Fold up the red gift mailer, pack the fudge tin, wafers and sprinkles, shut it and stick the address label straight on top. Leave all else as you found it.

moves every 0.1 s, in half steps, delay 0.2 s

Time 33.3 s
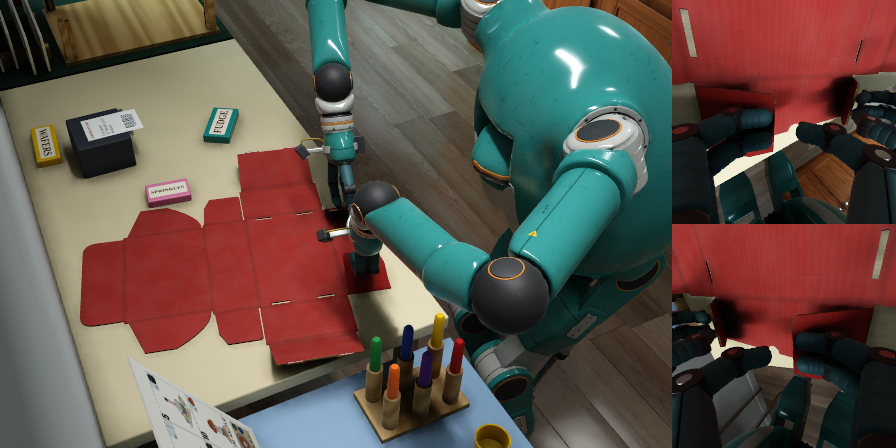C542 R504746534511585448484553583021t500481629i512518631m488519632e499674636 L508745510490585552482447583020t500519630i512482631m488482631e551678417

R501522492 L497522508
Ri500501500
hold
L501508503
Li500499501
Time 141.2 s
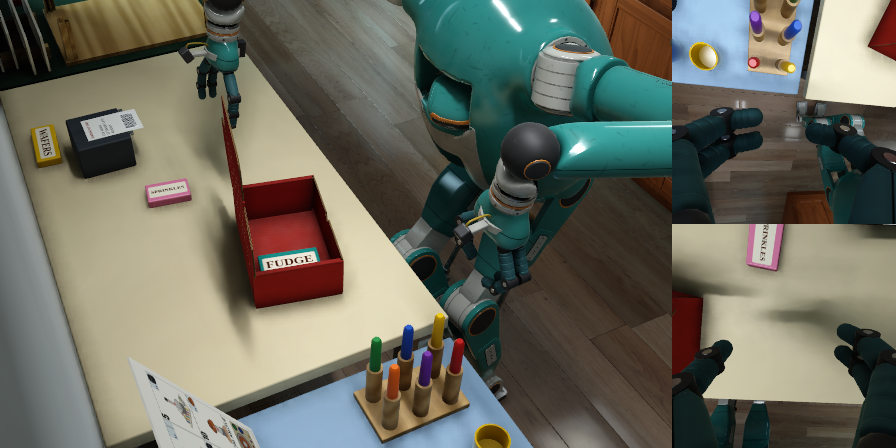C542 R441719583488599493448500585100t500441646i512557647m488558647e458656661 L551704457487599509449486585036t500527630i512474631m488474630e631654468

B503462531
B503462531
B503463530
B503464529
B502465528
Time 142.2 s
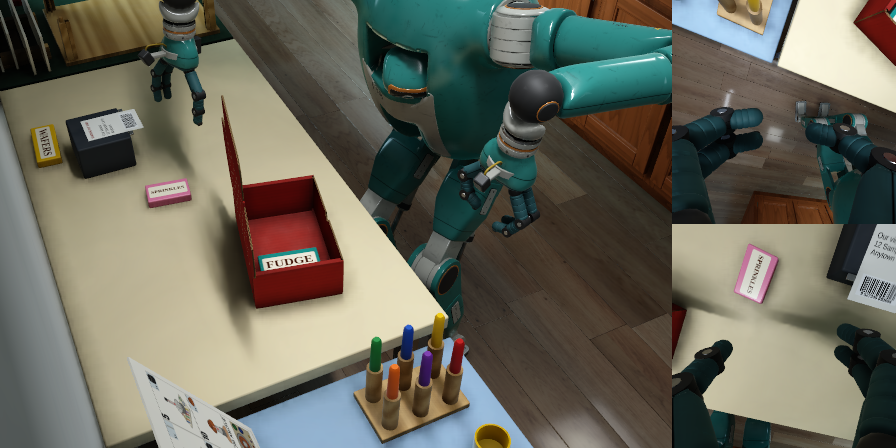C542 R421719583490599490430500571100t500441646i512557647m488558647e421656663 L557704485485599505431486571036t500527630i512474631m488474630e633654514

B501476519
B501478517
B501481516
B501484514
B501487511
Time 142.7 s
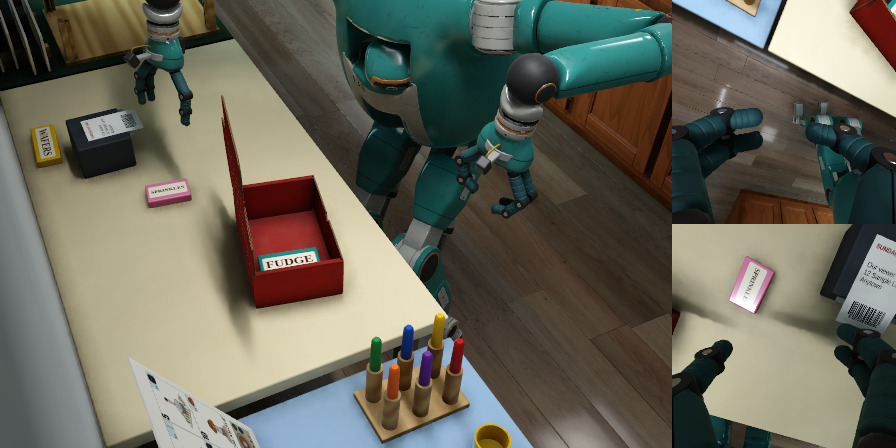C542 R415719582490599489425500566100t500441646i512557647m488558647e408656662 L558704495485599504426486566036t500527630i512474631m488474630e631654530

B501489509
B500491507
B500494505
hold
hold
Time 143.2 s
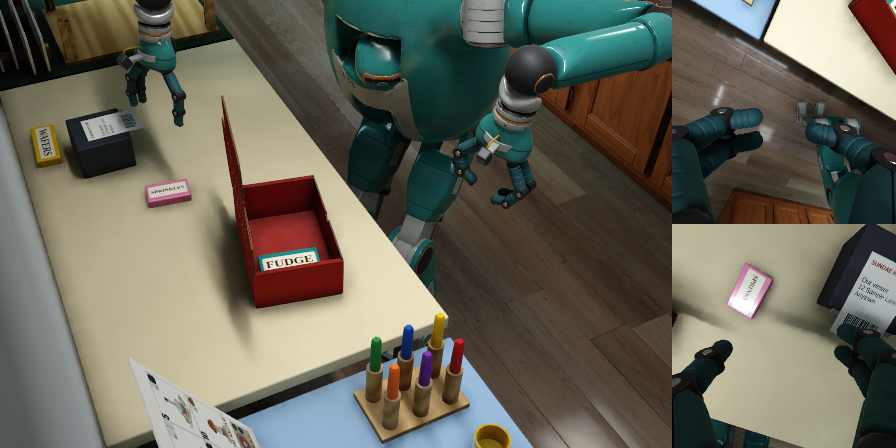C542 R412719580491599489422500563100t500441646i512557647m488558647e401656660 L558704500485599503423486563036t500527630i512474631m488474630e630654538

R496500501500498500500
R470502513500486500500
R440504526499472502500
R427506532499466502500
R427506532501466503500
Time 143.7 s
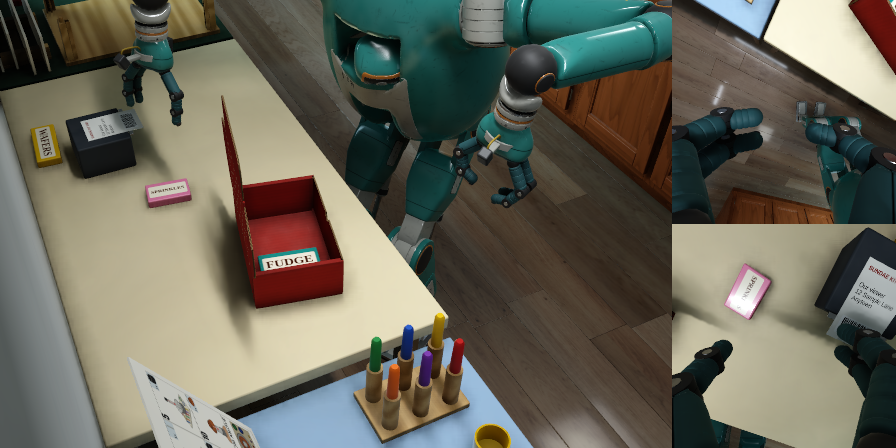C542 R409720581491599489419500559100t500441646i512557647m488558647e401656662 L559705500485599503423486562036t500527630i512474631m488474630e630654538

R428506530501466503500
R428506530499466502500
R429506533499466502500
R429506533501466504500
R428506530501466504500
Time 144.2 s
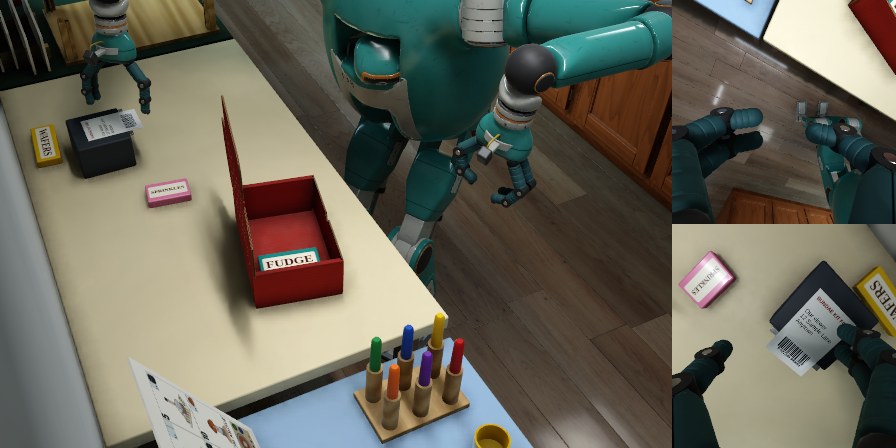C542 R388721590494599486404499530100t500441646i512557647m488558647e401658672 L558704501485599503423486562036t500527630i512474631m488474630e630654538

R428506530501466503500e502500507
R430510531501466503500
R428514530499464504500
R427518532499464502500
R428520530501466503500
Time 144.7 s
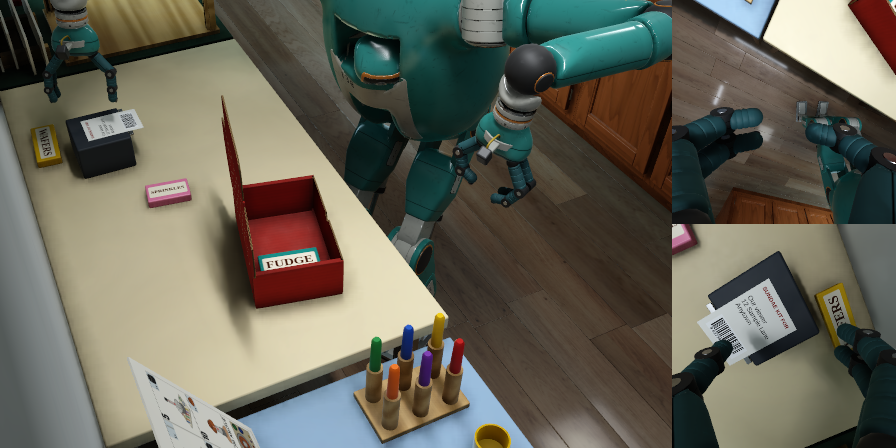C542 R369723599497599485400497498100t500441646i512557647m488558647e401660676 L558705501485599503423486562036t500527630i512474631m488474630e630654538

R426524529501466504500
R433524527501468504500
R460514518501480503500
R487504506
hold
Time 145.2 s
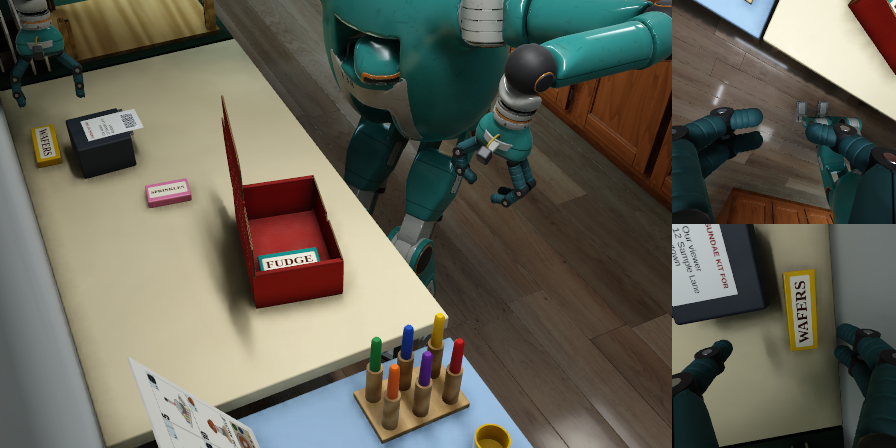C542 R351729606500599485405495469100t500441646i512557647m488558647e399665671 L558704501485599503423486562036t500527630i512474631m488474630e630654539

hold
hold
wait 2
R498498499
hold
hold
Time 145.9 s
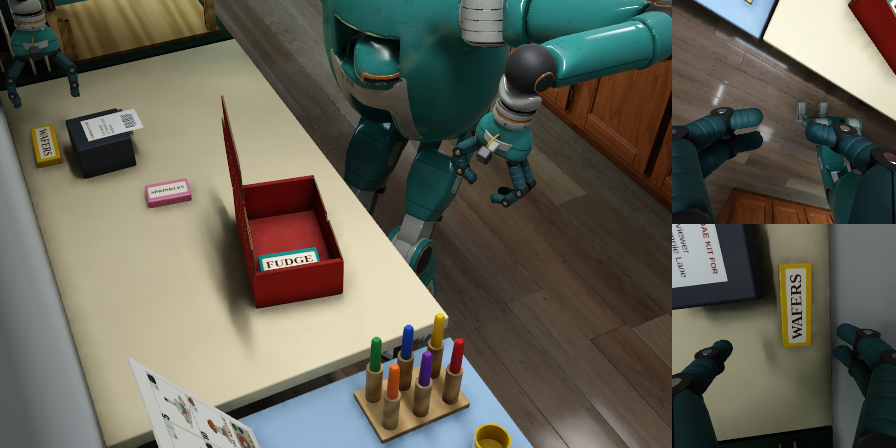C542 R347730608500599485407495463100t500441646i512557647m488558647e399666670 L558704501485599503423486562036t500527630i512474631m488474630e630654538

hold
R499528497501498498500
R498554495
R498560495501500496500
R497552497
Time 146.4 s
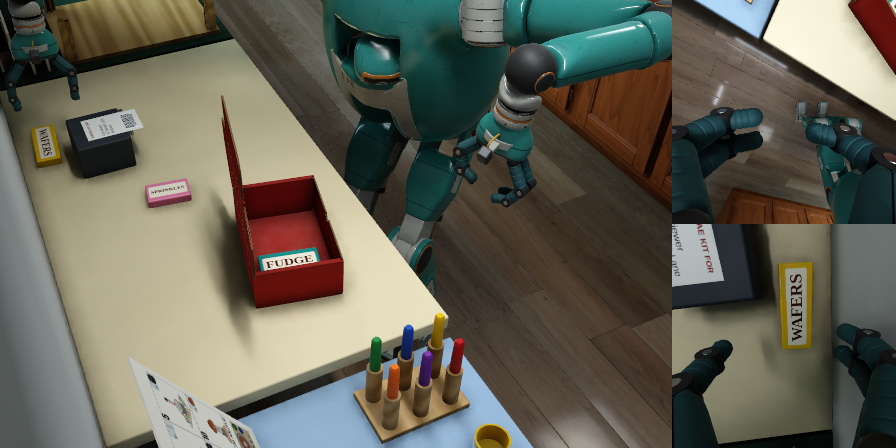C542 R347732608501599486407495462100t500441646i512557647m488558647e399667669 L558704501485599503423486562036t500527630i512474631m488474630e630654538

R499548497
R498542499
R498538499
R500534500
R501532498e499510491
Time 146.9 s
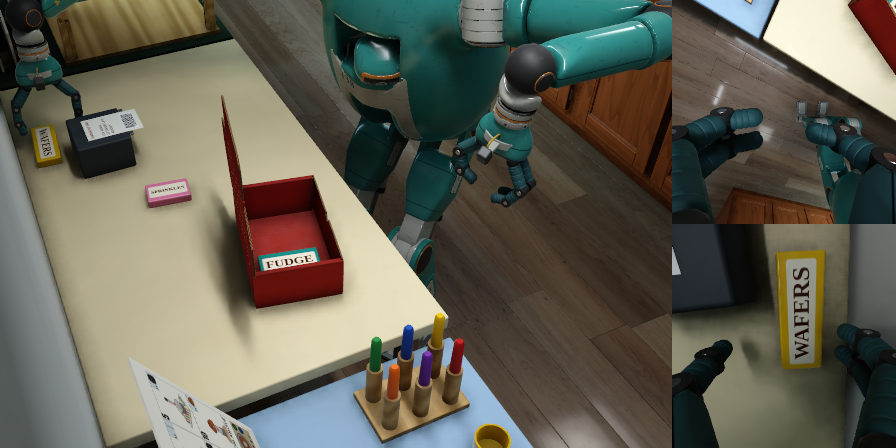C542 R347747607502599486407497462100t500441646i512557647m488558647e398673666 L558704501485599503423486562036t500527630i512474631m488474630e630654538

R500530500e499508491
R500518500
hold
hold
hold
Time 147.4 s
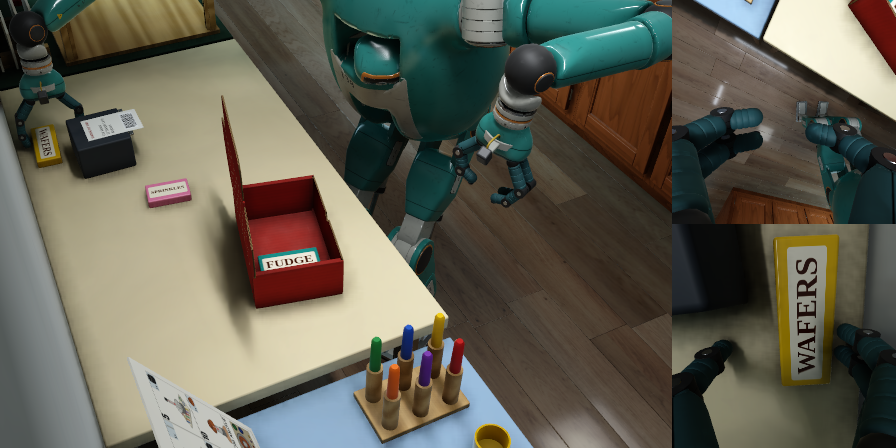C542 R347754607502599486407497462100t500441646i512557647m488558647e398676664 L558704501485599503423486562036t500527630i512474631m488474630e630654539

Rt500506500i500495500m500496500
R498500499
Rm500496500
Ri500495500m500495500
Ri500495500
Rt500502500i500495500m500495500
Rt500503500i500495500m500495500
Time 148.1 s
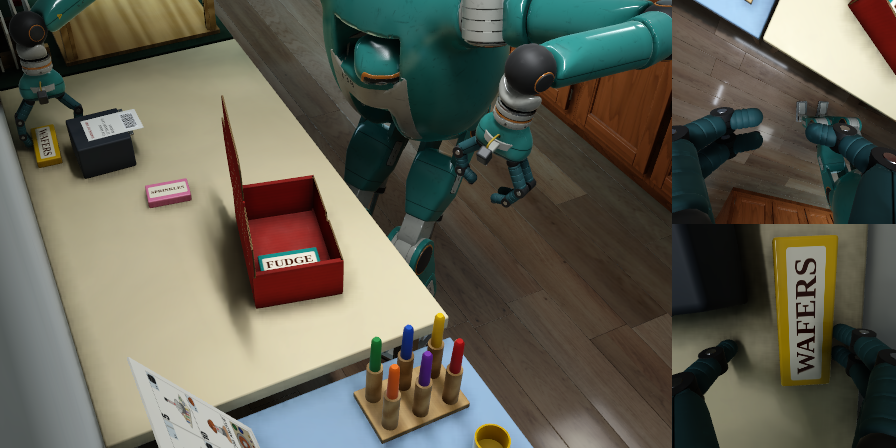C542 R346754607502599486407497462090t500446646i512552647m488553647e398676664 L558704501485599503423486562036t500527630i512474631m488474630e630654538

Rt500503500i500495500m500495500
Rt500503500i500495500m500495500
Rt500504500i500495500m500495500
Rt500504500i500495500m500495500
Rt500504500i500495500m500495500
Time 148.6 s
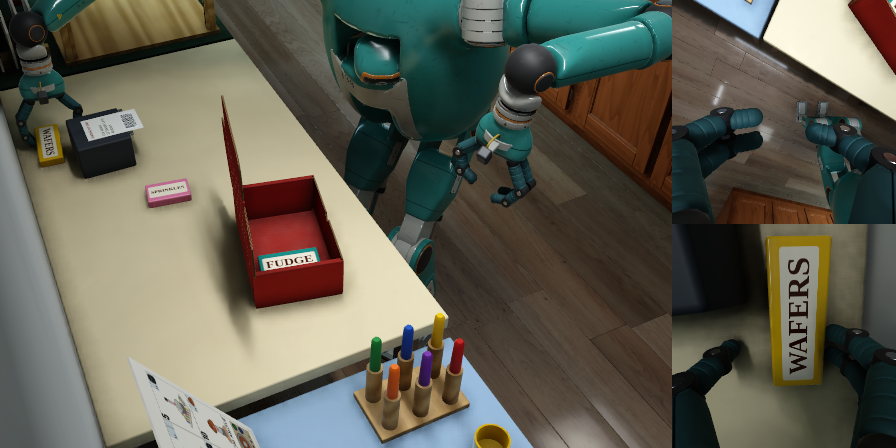C542 R346754607502599486407497462079t500449646i512545647m488546647e398676664 L558704501485599503423486562036t500527630i512474631m488474630e630654538

Rt500504500i500495500m500495500
Rt500504500i500495500m500495500
Ri500495500m500495500
Rt500504500i500495500m500495500
Rt500505500i500495500m500495500
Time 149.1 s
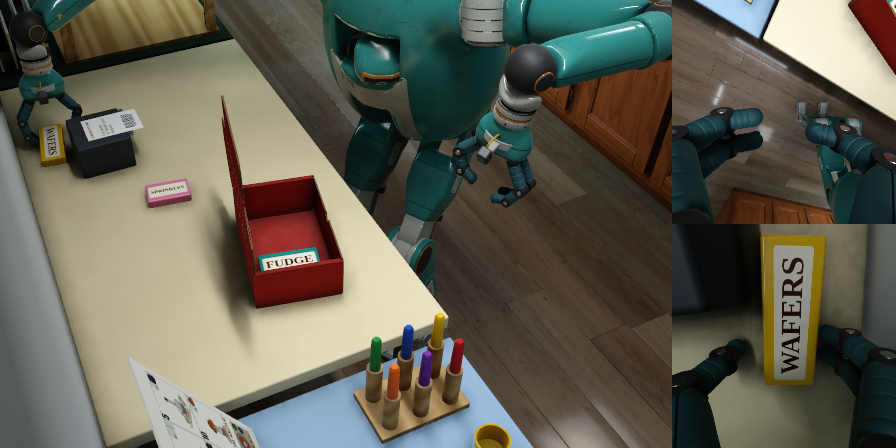C542 R346754607502599486407497462068t500455646i512540647m488540647e398676664 L558704501485599503423486562036t500527630i512474631m488474630e630654538

Rt500505500i500495500m500495500
Rt500505500i500495500m500495500
Rt500505500i500495500m500495500
Rt500505500i500495500m500495500
Rt500505500i500495500m500495500
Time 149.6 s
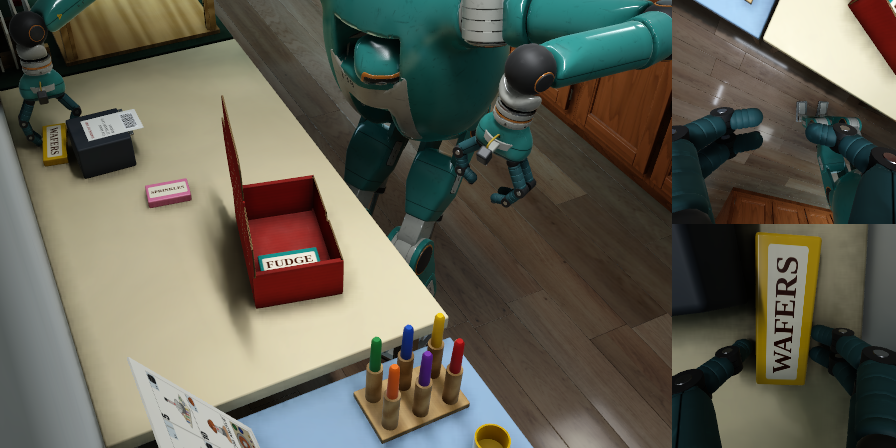C542 R346754607502599486407497462054t500461646i512532647m488532647e398676664 L558704501485599503423486562036t500527630i512474631m488474630e630654538

Rt500500499i500500499m500495500
Rt500499500m500495500
Rt500504499i500497499m500498499
Rt500509499i500494499m500497499
Rt500512498i500492499m500495498
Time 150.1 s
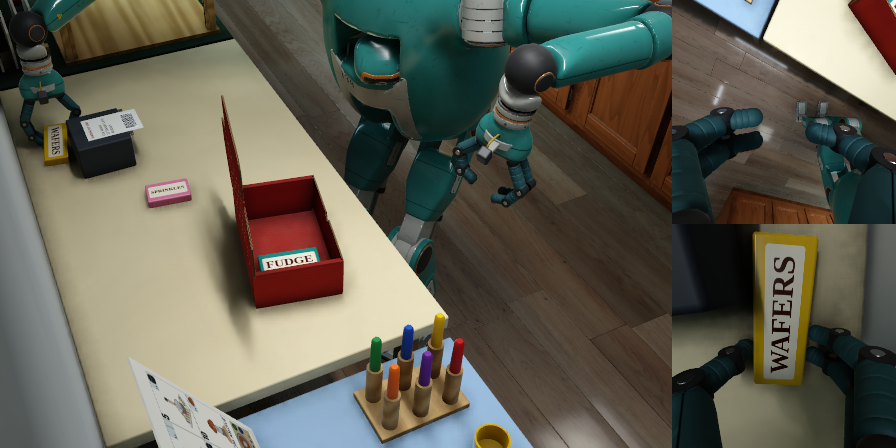C542 R346754607502599486407497462048t500463645i512530646m488527647e398676664 L558704501485599503423486562036t500527630i512474631m488474630e630654538

hold
Rm500493498
hold
R498500499
hold
R498500499
hold
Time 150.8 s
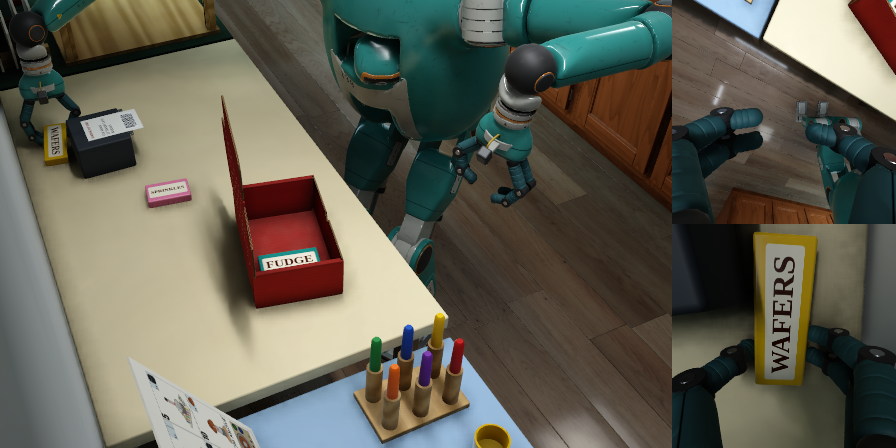C542 R346754607502599486407497462045t500466645i512529646m488526646e398677664 L558704501485599503423486562036t500527630i512474631m488474630e630654538

R498500499
hold
R499500497
hold
R498500499
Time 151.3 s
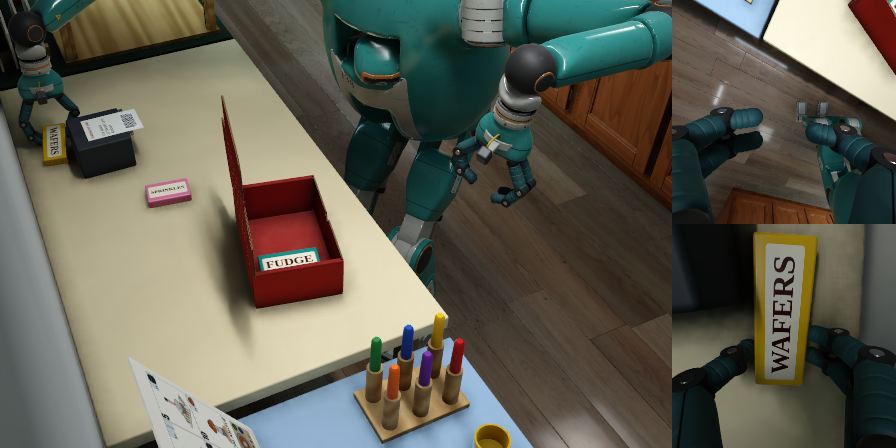C542 R346754606502599486407497462045t500466645i512529646m488526646e398677663 L558704501485599503423486562036t500527630i512474631m488474630e630654538

hold
R498500499
hold
R498500499
hold
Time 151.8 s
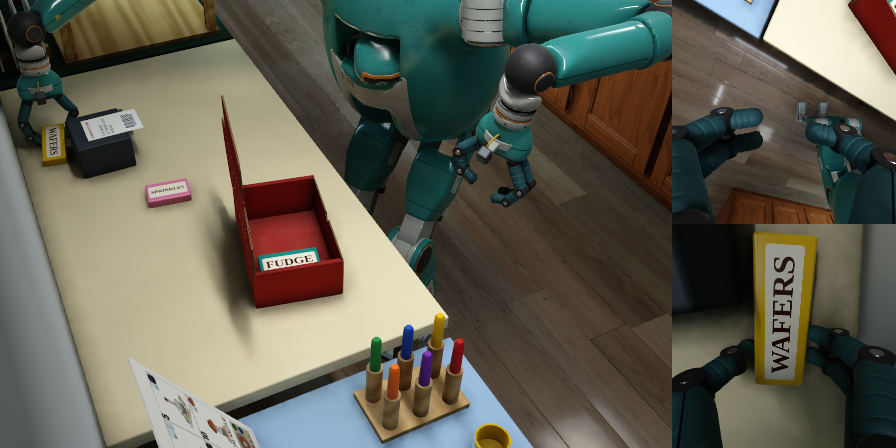C542 R345754606502599486407497462045t500466645i512529646m488526646e398677663 L558704501485599503423486562036t500527630i512474631m488474630e630654538

R498500499
hold
hold
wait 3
R500484500
R500468500
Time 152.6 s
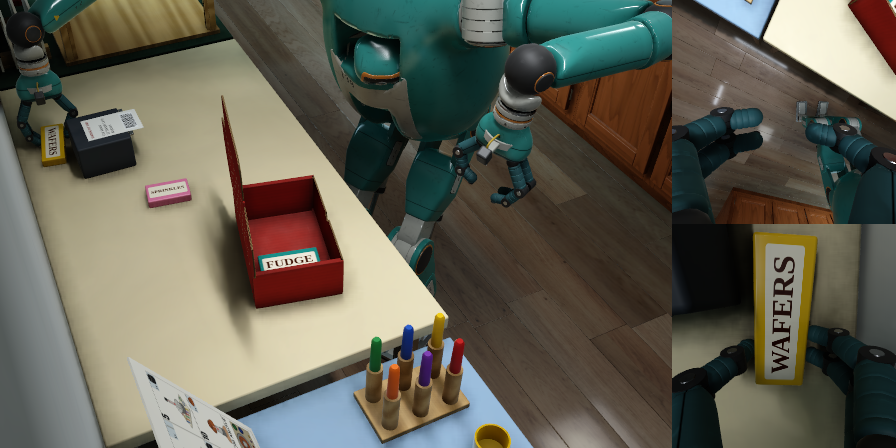C542 R345754606502599486407497462045t500466645i512529646m488526646e398677662 L558704501485599503423486562036t500527630i512474631m488474630e630654538

R499448502
R502434501
R502428501501500498500
R504426501
R516432508
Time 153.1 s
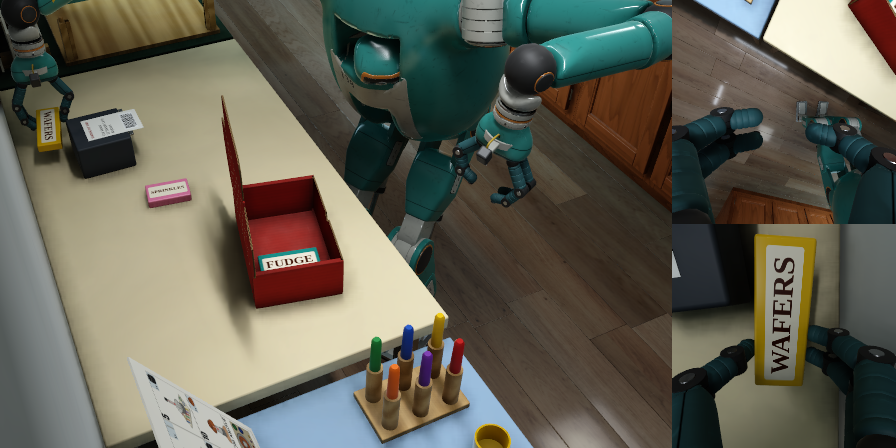C542 R345742606502599486407497462045t500466645i512529646m488526646e398672664 L558704501485599503423486562036t500527630i512474631m488474630e630654538

R533438516i500492498m500495499
R545444522
R547452523
R531474515
hold
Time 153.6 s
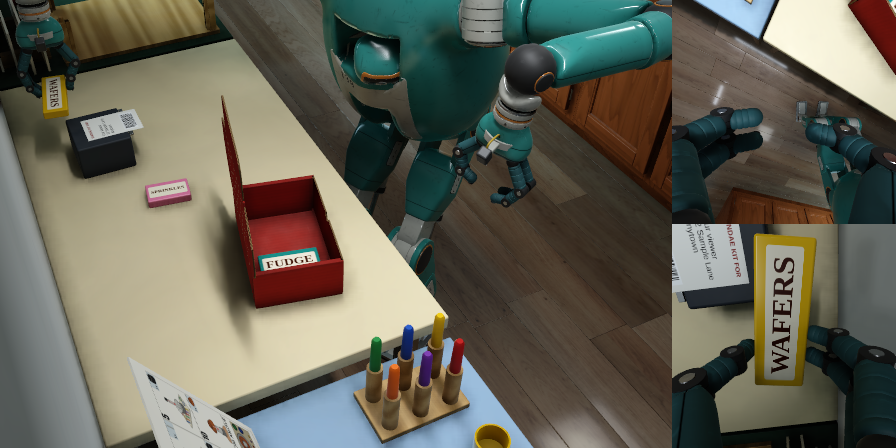C542 R353724610502599486407497463045t500466645i512528646m488526646e400663673 L558704501485599503423486562036t500527630i512474631m488474630e630654538

hold
hold
R544500490500514500500
R589502480500528500500
R605502477500532500500
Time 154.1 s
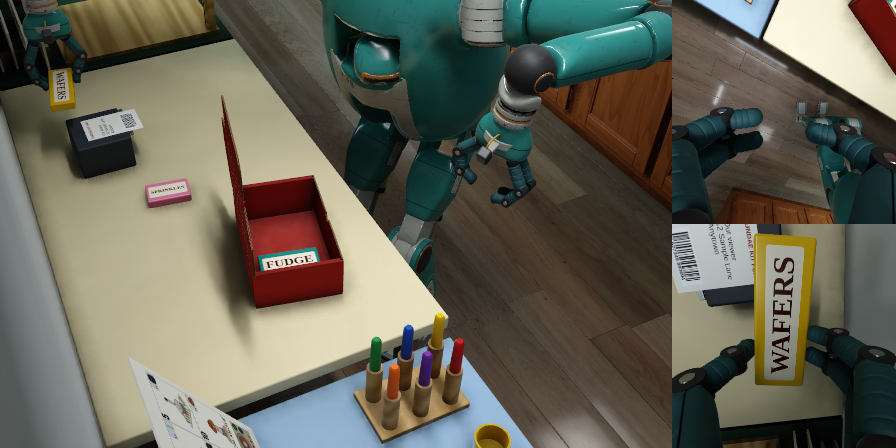C542 R355722611503599486407498463045t500466645i512528646m488526646e401661677 L558705501485599503423486562036t500527630i512474631m488474630e630654538

R603502477499534497500e510484525
R603504477499534497500e508482513
R603504477501534498500
R603504477501534498500
R603504479501534498500
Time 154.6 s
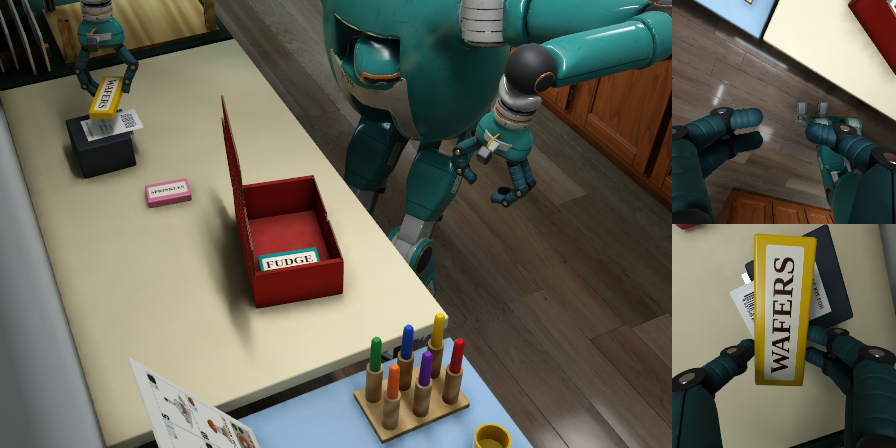C542 R385723604498599486400497494044t500466645i512528646m488526646e404657685 L558704501485599503423486562036t500527630i512474631m488474630e630654538

R603502477501534498500
R603502477501534498500
R603504479501534498500
R601504478500534500500
R603502477500534500500e492496427
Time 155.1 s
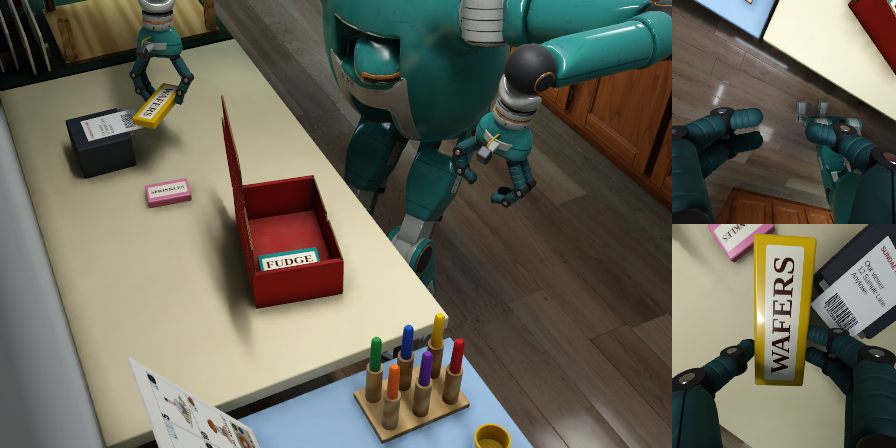C542 R413724598494599488403497526044t500466645i512528646m488526646e402657680 L558704501485599503423486562036t500527630i512474631m488474630e630654538

R603504477501534498500e496492414
R602504476501536498500
R602504476501536498500
R600502469501536498500
R596502462500536500500
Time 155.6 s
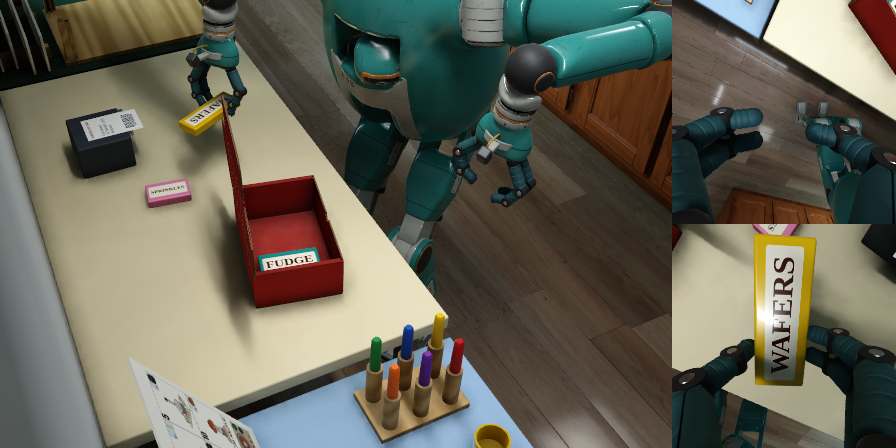C542 R442725592490599490417497556044t500466645i512528646m488526646e401656658 L558704501485599503423486562036t500527630i512474631m488474630e630654538

R590500449498536499500e543498377
R584500436499536497500e554496383
R571500425501536498500e558498395
R561500415500536500500
R553498410500534500500
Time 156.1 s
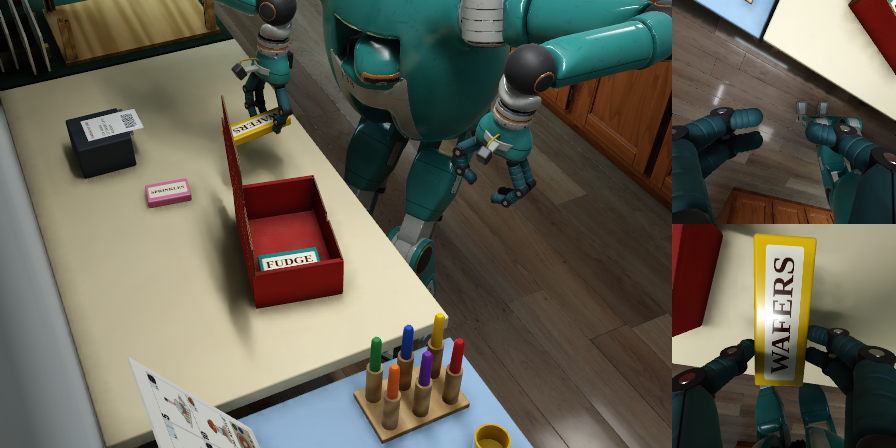C542 R467725578487599494440497580044t500466645i512528646m488526646e410656625 L558705501485599503423486562036t500527630i512474631m488474630e630654538

R544500410498528499500
R534502410498522499500
R527506412498516499500
R518508413498510499500
R511510415
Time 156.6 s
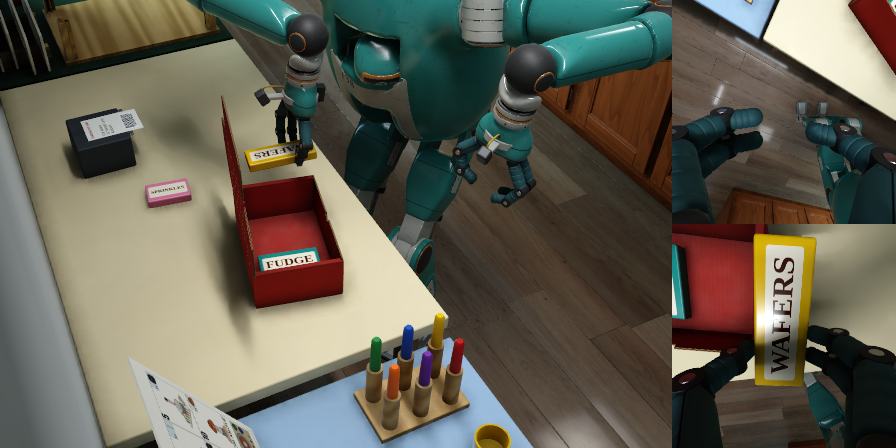C542 R479725554486599498464496593044t500466645i512528646m488526646e428658603 L558704501485599503423486562036t500527630i512474631m488474630e630654538

R506510415
R504510423498500499500
R501506454
R499502485
hold
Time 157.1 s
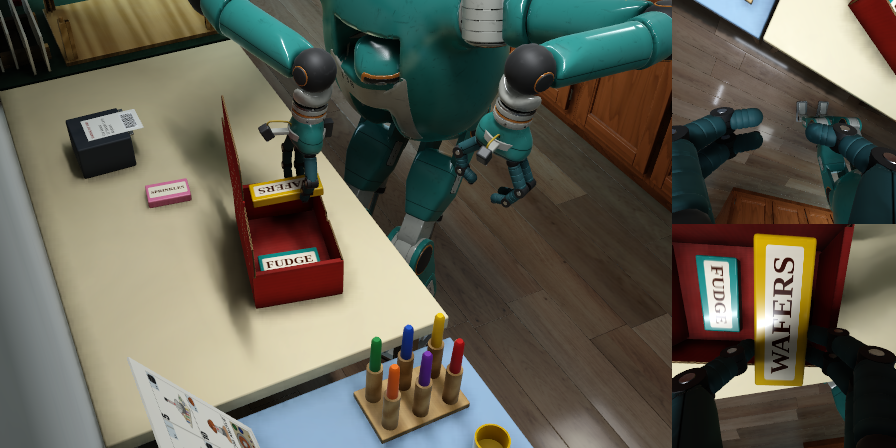C542 R482728533486599499467496594044t500466645i512528646m488526646e443663591 L558704501485599503423486562036t500527630i512474631m488474630e630654538

hold
R493516491
R488536485
R491550490
R494556494
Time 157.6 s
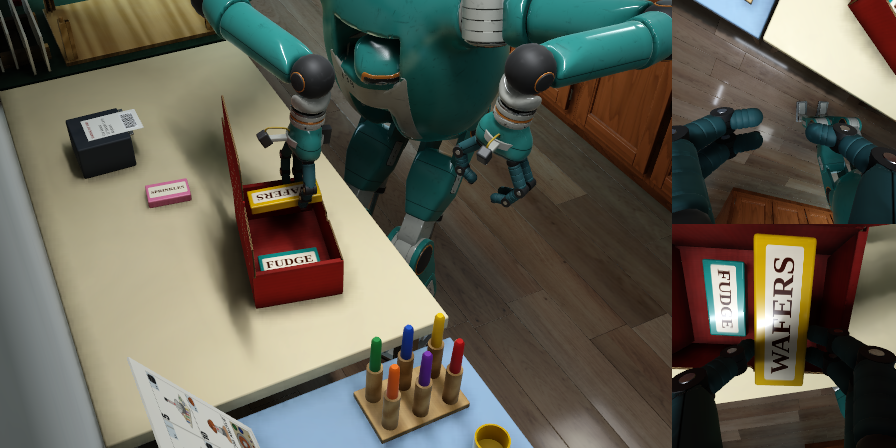C542 R481731530486599498467497594044t500466645i512528646m488526646e444664591 L558704501485599503423486562036t500527630i512474631m488474630e630654538

R497562497
R499562497
R500552500
R500536500
R500528500
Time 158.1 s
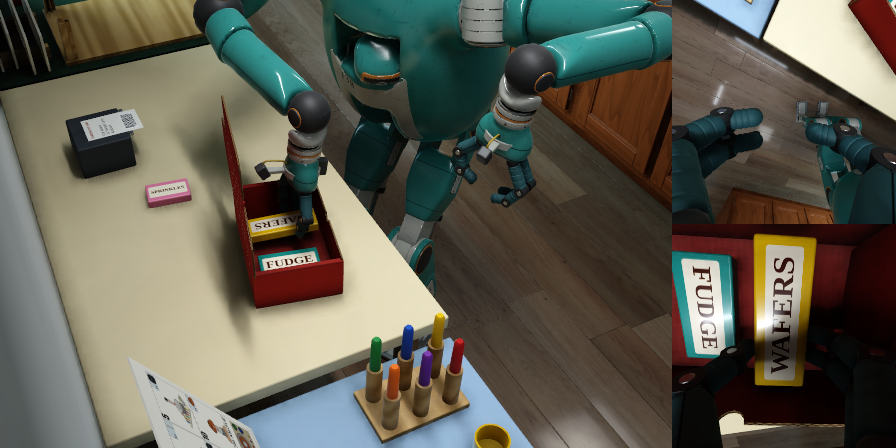C542 R480747529486599498467497594044t500466645i512528646m488526646e445673590 L558704501485599503423486562036t500527630i512474631m488474630e630654538

R502522501
R500512500
R498504499
hold
R500500500
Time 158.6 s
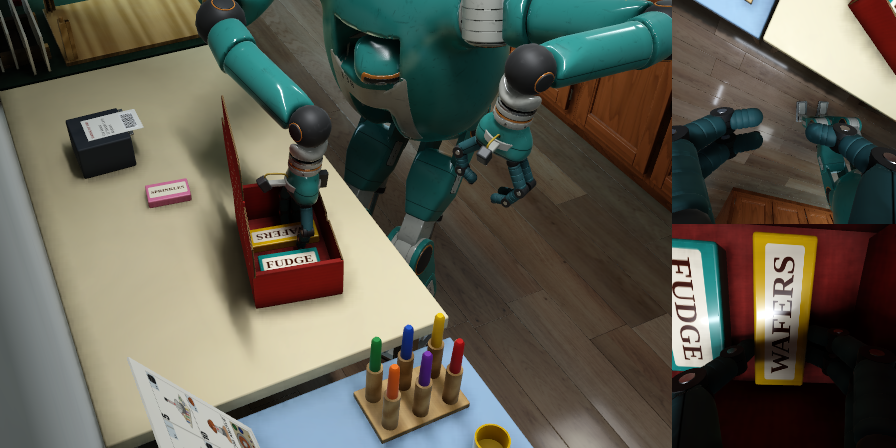C542 R480753529486599498467497594044t500466645i512528646m488526646e446678589 L558704501485599503423486562036t500527630i512474631m488474630e630654538

Rt500506499i500494498m500496499
Rt500502500i500498500m500499500
Rt500499500i500501500m500501500
Rt500498500i500502500m500502500
Rt500497500i500503500m500503500
Rt500496500i500504500m500504500
Rt500495500i500507500m500509500
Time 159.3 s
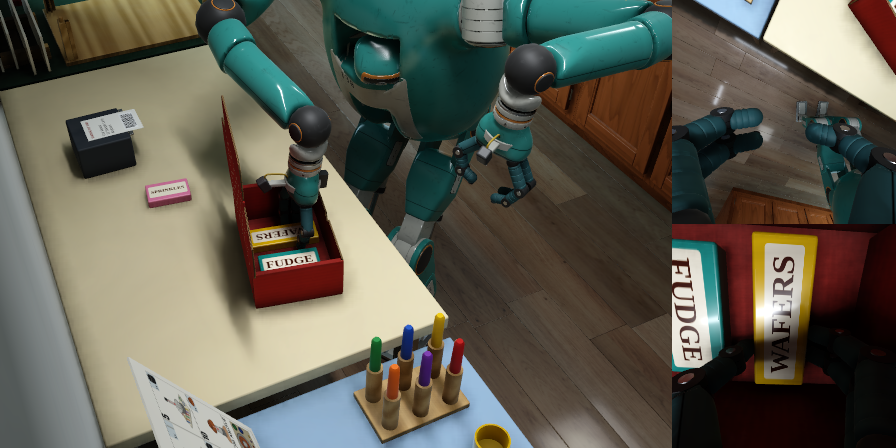C542 R480753529486599498467497594047t500464646i512529646m488527647e446678589 L558704501485599503423486562036t500527630i512474631m488474630e630654538

Rt500498500
Rt500501500m500507500
Rt500501500
R500494500t500501500
R500462500
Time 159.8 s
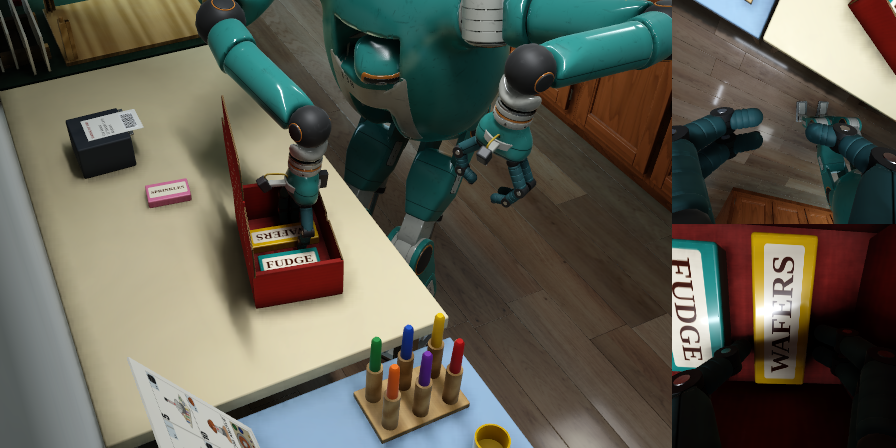C542 R480753529486599498467497594060t500460646i512537646m488536647e446678589 L558704501485599503423486562036t500527630i512474631m488474630e630654538

R500426500
R502410501
R500410506
R495418526
R492430552
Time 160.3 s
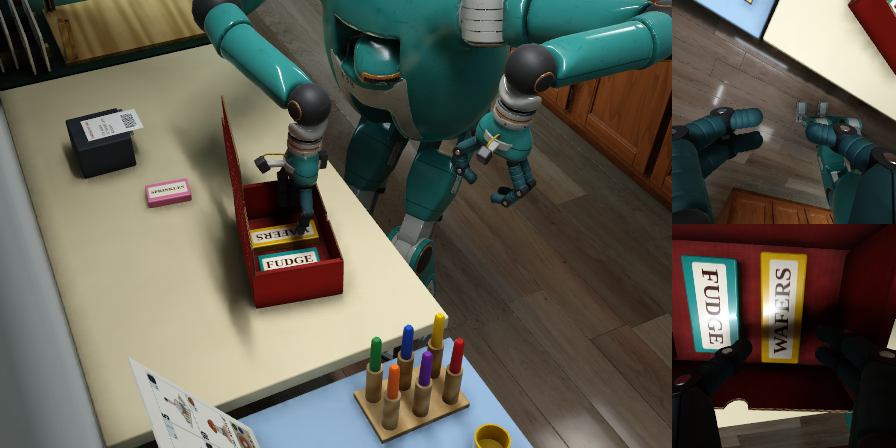C542 R480740529486599498467497594060t500460646i512537646m488538646e444670590 L558704501485599503423486562036t500527630i512474631m488474630e630654538

R487458580e446458540
R481482597t500496500i500505501m500504500
R473496603t500492500i500509501m500508500
R466502603t500493500i500508500
R459502600
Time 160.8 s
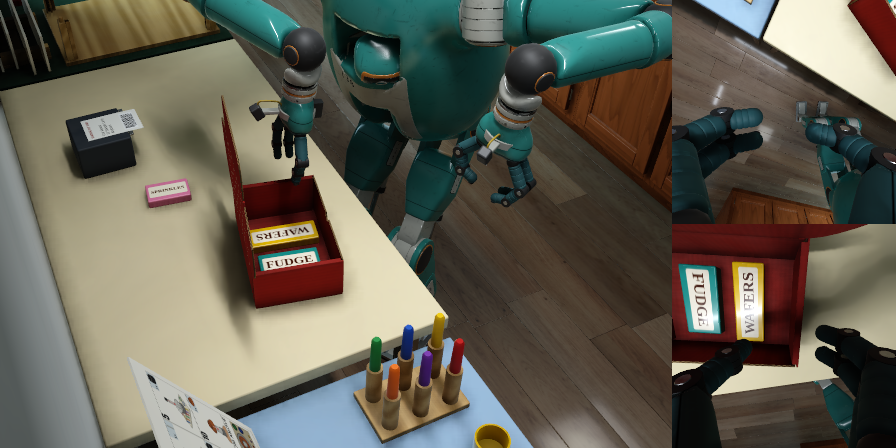C542 R478724542486599498467498594060t500460646i512537646m488538647e432658599 L558704501485599503423486562036t500527630i512474631m488474630e630653539

R451502597502502501500
R444504595
R437506588500502500500
R426504572
R413502554e456496601
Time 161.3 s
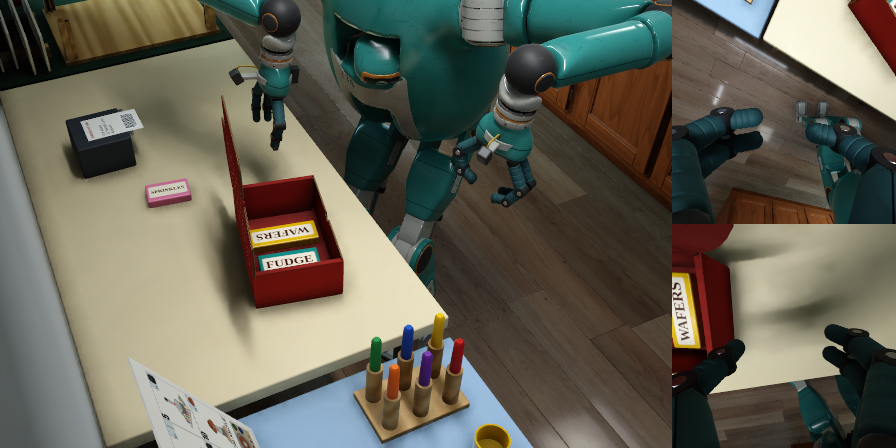C542 R465724572486599497468498595075t500453646i512546646m488546647e414656619 L558704501485599503423486562036t500527630i512474631m488474630e630653539

R402500527500500500500e468498593
R398502500e475502576
R395504478500502500500e487506549
R401502461
R412508442498502499500
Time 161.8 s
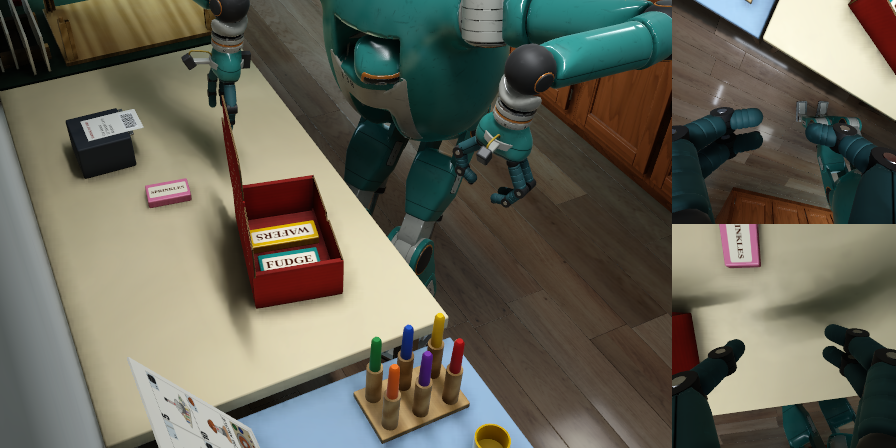C542 R440725584487599497468499595076t500453646i512546646m488546646e403657645 L558705501485599504423486562036t500527630i512474631m488474630e630654538

R428516426
R446520411
R462520408
R482514443
R496504480
